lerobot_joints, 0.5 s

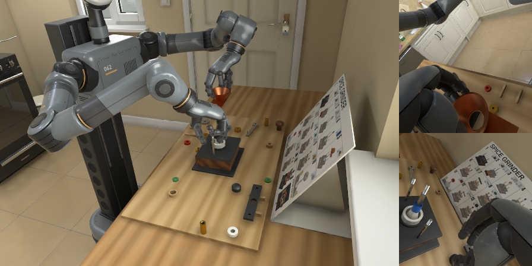R joints 57 60 -30 96 87 -76 -6, 644 -195 178, 1 4 -100, 67 74 4, 25, tips 17 26 123, 25 67 125, 6 68 124, -13 40 66. L joints 72 56 -42 98 120 -90 -48, 525 81 192, 0 0 -100, 34 94 0, 67, tips 16 -5 124, 27 -89 125, 6 -90 125, -13 -40 59. Torso joints 583. Base. Camera 1004 -778 610, -48 71 -52, 85 53 -7
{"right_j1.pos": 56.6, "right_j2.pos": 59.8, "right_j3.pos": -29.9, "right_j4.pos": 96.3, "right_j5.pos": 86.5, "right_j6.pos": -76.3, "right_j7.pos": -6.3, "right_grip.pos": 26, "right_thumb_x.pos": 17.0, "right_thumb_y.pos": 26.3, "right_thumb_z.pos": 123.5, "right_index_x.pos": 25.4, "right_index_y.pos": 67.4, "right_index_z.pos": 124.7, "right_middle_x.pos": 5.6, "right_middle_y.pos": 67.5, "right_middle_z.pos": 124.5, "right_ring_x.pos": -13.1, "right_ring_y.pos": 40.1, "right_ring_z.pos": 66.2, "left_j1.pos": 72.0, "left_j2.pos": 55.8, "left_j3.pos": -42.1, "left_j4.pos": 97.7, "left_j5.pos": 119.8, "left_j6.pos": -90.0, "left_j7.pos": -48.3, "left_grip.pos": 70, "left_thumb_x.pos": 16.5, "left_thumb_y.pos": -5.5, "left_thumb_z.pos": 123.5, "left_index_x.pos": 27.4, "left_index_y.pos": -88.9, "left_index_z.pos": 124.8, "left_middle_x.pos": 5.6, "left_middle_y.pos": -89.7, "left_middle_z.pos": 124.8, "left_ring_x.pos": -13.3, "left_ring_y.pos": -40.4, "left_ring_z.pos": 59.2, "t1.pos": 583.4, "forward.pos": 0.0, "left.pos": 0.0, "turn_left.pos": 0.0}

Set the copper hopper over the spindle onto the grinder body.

{"right_j1.pos": 51.4, "right_j2.pos": 61.3, "right_j3.pos": -30.3, "right_j4.pos": 85.4, "right_j5.pos": 83.4, "right_j6.pos": -70.9, "right_j7.pos": -12.0, "right_grip.pos": 26, "right_thumb_x.pos": 17.1, "right_thumb_y.pos": 26.9, "right_thumb_z.pos": 123.5, "right_index_x.pos": 25.7, "right_index_y.pos": 67.1, "right_index_z.pos": 124.7, "right_middle_x.pos": 5.6, "right_middle_y.pos": 68.1, "right_middle_z.pos": 124.4, "right_ring_x.pos": -13.3, "right_ring_y.pos": 39.8, "right_ring_z.pos": 66.1, "left_j1.pos": 88.7, "left_j2.pos": 35.8, "left_j3.pos": -46.8, "left_j4.pos": 72.8, "left_j5.pos": 115.7, "left_j6.pos": -92.8, "left_j7.pos": -47.3, "left_grip.pos": 55, "left_thumb_x.pos": 17.5, "left_thumb_y.pos": -21.8, "left_thumb_z.pos": 123.1, "left_index_x.pos": 26.5, "left_index_y.pos": -80.8, "left_index_z.pos": 125.4, "left_middle_x.pos": 5.6, "left_middle_y.pos": -82.6, "left_middle_z.pos": 124.4, "left_ring_x.pos": -13.2, "left_ring_y.pos": -41.1, "left_ring_z.pos": 57.5, "t1.pos": 583.6, "forward.pos": 0.0, "left.pos": 0.0, "turn_left.pos": 0.0}
